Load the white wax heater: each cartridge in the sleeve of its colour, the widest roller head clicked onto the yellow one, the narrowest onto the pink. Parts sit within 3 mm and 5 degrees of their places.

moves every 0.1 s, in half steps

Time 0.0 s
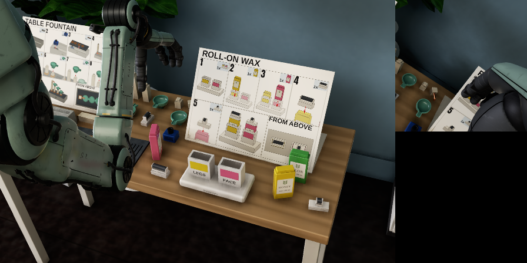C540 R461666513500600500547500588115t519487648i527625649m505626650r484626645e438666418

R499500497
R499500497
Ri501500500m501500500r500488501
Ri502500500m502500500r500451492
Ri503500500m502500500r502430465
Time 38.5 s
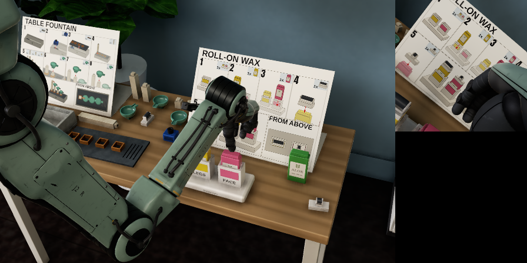C540 R515697473500600502537498593037t520528649i531584650m508584650r487548580e451671381

R586534461498494499500
R586534461500494500500
R588534461501496498500
R586534461499496497500
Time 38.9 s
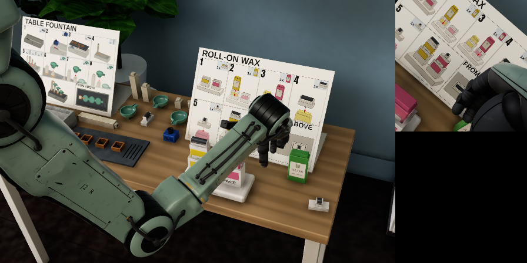C540 R535705465500600501533499595037t520528649i531584650m508584650r487548580e461668382

R586532461498494499500
R586532461500494500500
R586532461501496498500
R582534461499496497500
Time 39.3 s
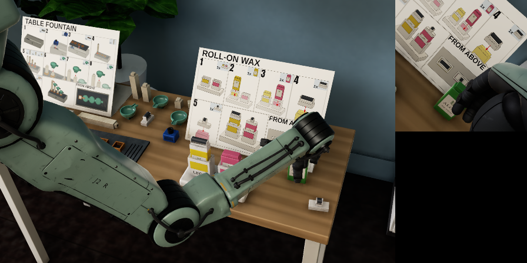C540 R555712456499600500528500596037t520528649i531584650m508584650r487548580e475662382

R568542469499496497500
R551548475501496498500
R527544487
R507532494
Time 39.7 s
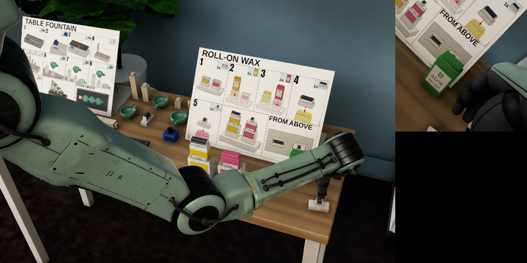C540 R568722451499600500525500597037t520528649i531584650m508584650r487548580e486655383

R497518497
hold
hold
R496518500498502499500
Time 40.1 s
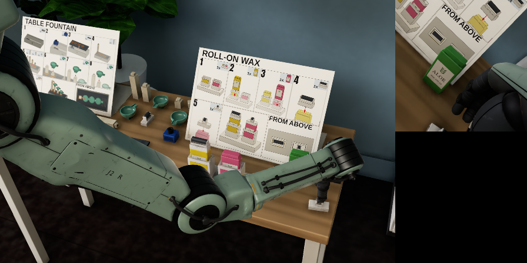C540 R568724451500600500525500597037t520528649i531584650m508584650r487548580e485655383

R494538500
R492546499
R494544498
R495538496
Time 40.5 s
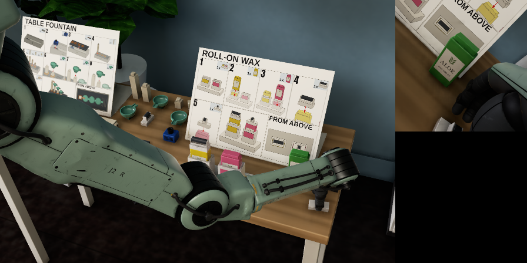C540 R567734452500600499526501597037t520528649i531584650m508584650r487548580e487653384

R495528496
R495514496
hold
hold
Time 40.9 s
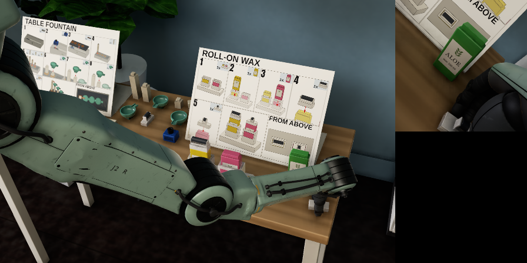C540 R567738451500600499526501596037t520528649i531584650m508584650r487548580e488652385

hold
Rt500504500i500495500m500497500
Rt500507500i500493500m500493500
Rt500510500i500493500m500490500
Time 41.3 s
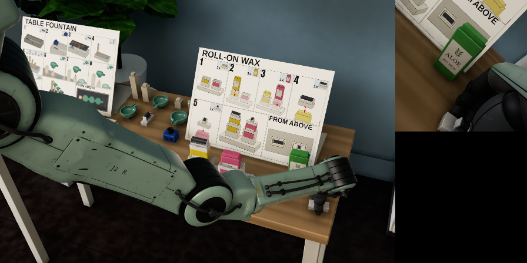C540 R567738451500600499526501596027t520533649i531579650m508579650r487548580e488652385

Rt500505500i500493500m500495500
Rt500504500i500494500m500495500
Rt501513496i499492497m500494497r500500498
Rt503529490i497486495m499487494r500500496
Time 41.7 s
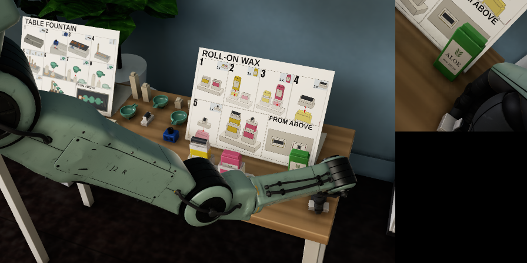C540 R567738451500600499526501596020t520536649i531575650m508575650r487548579e488652385

Rt504537484i497483493m499484492
R496488499r500500496
R496468499t504537484i497481493m499483492r500500497
R496446499r500500497
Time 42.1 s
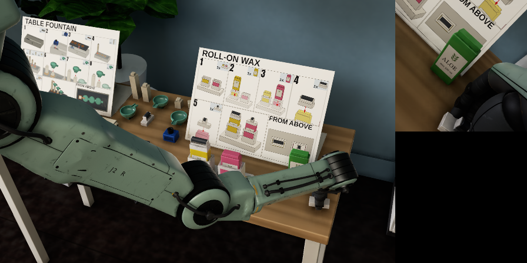C540 R567733452500600499526501597018t520538648i531575650m507575649r487548574e487653384

R494430498r500501497
R489418502t504534486i498482493m500484493r500501497
R481410505t504532487i498483494m500485493r500501497
R470410510t503531488r500501497
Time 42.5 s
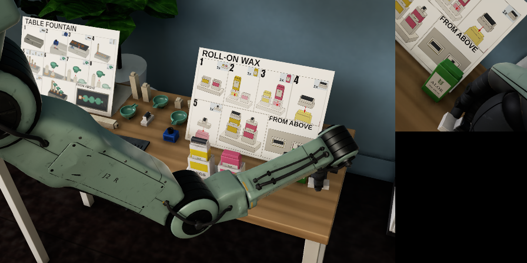C540 R564715453501600500526500596018t520537648i531575650m508575649r487549570e482657383

R458418514t503530488i498484494m499486493
R443428520499504502500t503529489i498485495m499486494r500501498
R428444525499508502500m499487494r500502499
R419460531500508500500
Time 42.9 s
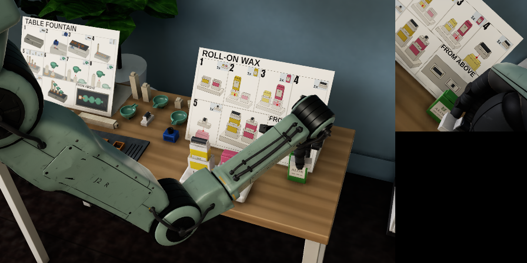C540 R551700458501600499530500595019t520537648i531575650m507575649r487551568e473662383

R411476534499508502500
R409488535499508502500
R410498533501508503500
R408502533501506503500
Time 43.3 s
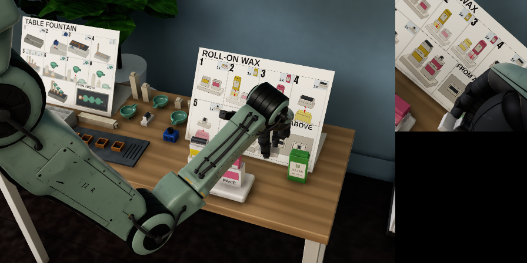C540 R531697466500600499536500593019t520537648i531575650m507575649r487552568e461668383

R408502533500506500500
R412502532500506500500
R422504530499506502500
R440510522499506502500
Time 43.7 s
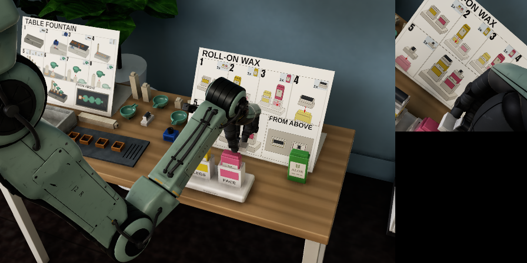C540 R512698473500600499541501591019t520537648i531575650m507575649r487552568e450671381

R468520511
R487522501
R496512499502498501500
hold
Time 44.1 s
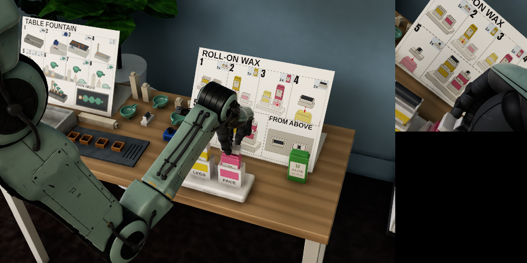C540 R510701474500600499541501591019t520537648i531575650m507575649r487552568e447672380

hold
hold
R500508496502500501500
R500516496504500500500
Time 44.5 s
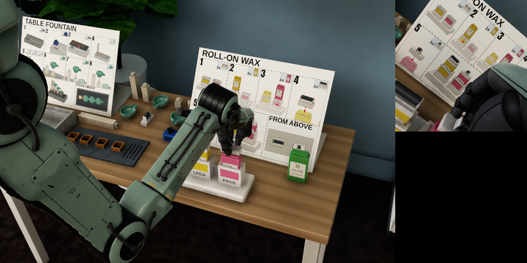C540 R510702474500600500541500591019t520537648i531575650m507575649r487552568e447672380

R500518496504500500500
R499516497
R499518497
R497522497t503530488i497484494m500486494r500500499
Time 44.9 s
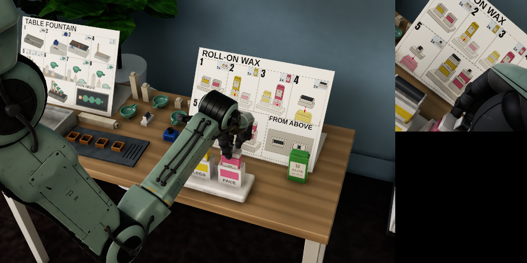C540 R510705474500600502541498591018t520537648i531575650m507575649r487552568e446673378

R497528497
R499532497t503532487i498483494m500485494
R500530496t505536485i498481493m499484493
R498522495t505537484m499483492
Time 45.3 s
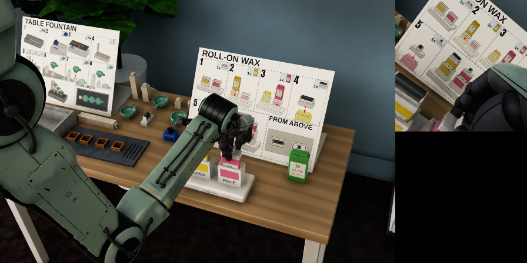C540 R510706474501600503541497591018t520537648i531574650m508575649r487552567e446673378

R497514497
R499504497
R499496497
R499492497
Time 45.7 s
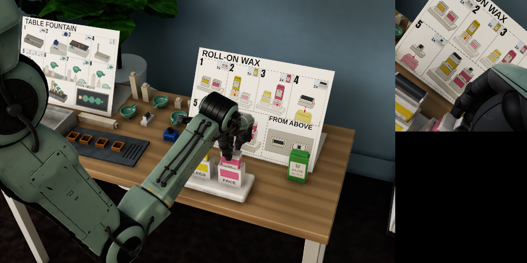C540 R510706474500600502541499591018t520537648i531574650m508575649r487552567e446673378

R499490497
hold
Rt504536485i497482493m499484493
hold
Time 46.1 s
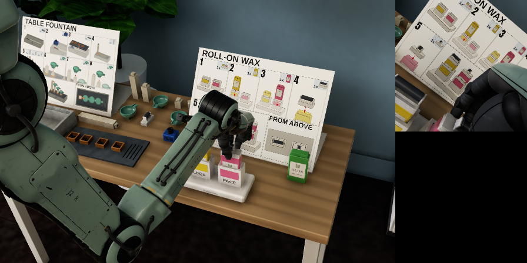C540 R510705474500600502541498591018t520537648i531574650m509575649r487552567e446673378

R499502497t503527490i498486495m499488495
R497506497t501509498i499495499m499496499
R497508497t500499500i500501500m499500500
Rm500500499
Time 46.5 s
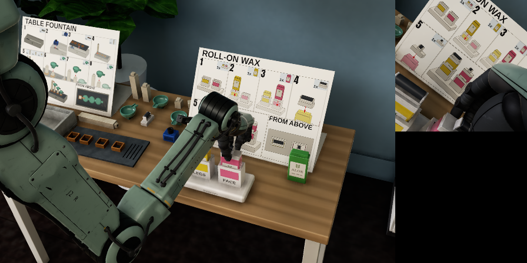C540 R510706474500600502541498591022t520535648i531576650m508576650r487552567e446673378

Ri500501500m500501500
Rt500500499m501501500
R499498497t500498500i500503500m500503500
R499482497t500493500i500507500m500507500r500498504
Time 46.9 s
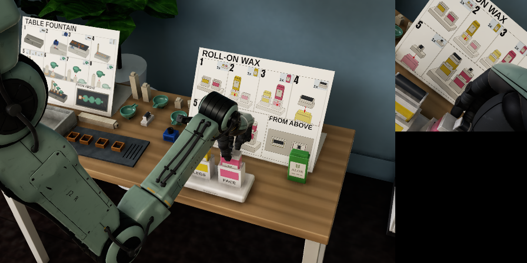C540 R510705473500600502541499591025t519534648i531578650m508578649r487552567e446673378

R499462497t500490501i500510500m500511500r500497507
R499442497t500489501i500511500m500512501r500497508
R500428496t500489500i500511500m500511500r500499507
R494422487t500490500i500510500m500510500r500500506
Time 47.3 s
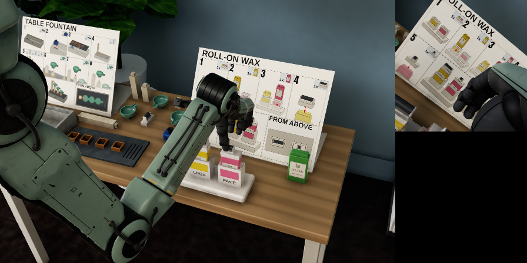C540 R510691473500600502541498591052t519521649i531592650m508592650r487549576e448672381

R486424475m500506500r500500504
R479442462
R475462454
R477480459
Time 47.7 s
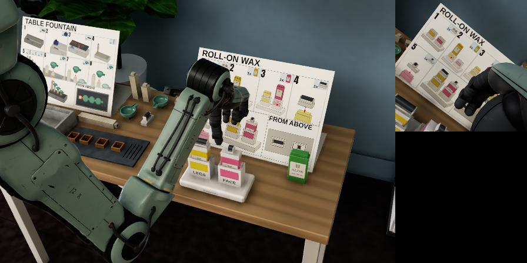C540 R505679465501600502541498591062t519516649i531596650m508597650r487548579e448672380

R485488473
R492496486
hold
hold
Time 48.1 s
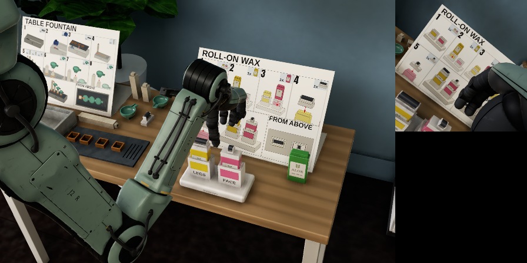C540 R504678463500600502541498591062t519516649i531596650m508597650r487548579e447672378

hold
R498500495
hold
hold
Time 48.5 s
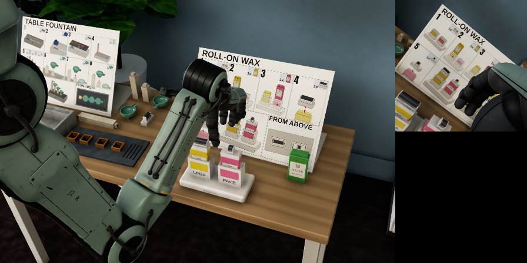C540 R504678462500600502541498591062t519516649i531596650m508597650r487548579e447672378

hold
hold
hold
hold
